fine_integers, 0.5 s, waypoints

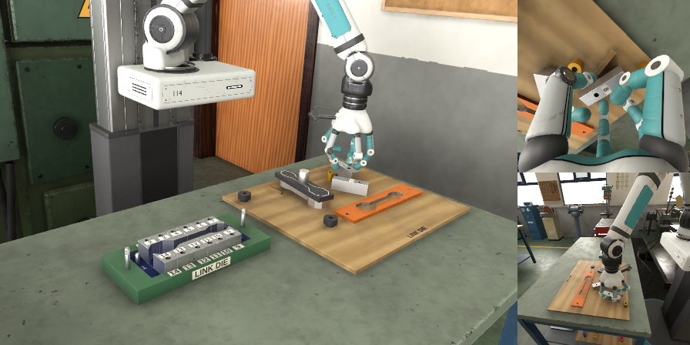R 468 273 46, 0 0 -100, 28 96 0, 39, tips 0 -31 147, 26 -8 108, 16 21 146, -15 21 147, -25 -9 108. Base. Camera 1150 -684 457, -68 64 -36, 67 74 6
46778,27252,4592,-4476,-31061,40,3949,0,-3072,14678,2560,-828,10813,1556,2095,14628,-1535,2149,14671,-2547,-858,10806,0,0,0

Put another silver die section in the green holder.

46747,27288,3682,-4477,-31070,35,3605,0,-2472,14680,2559,-822,10851,1309,1800,14626,-1286,1806,14669,-2547,-854,10843,10,-10,-1
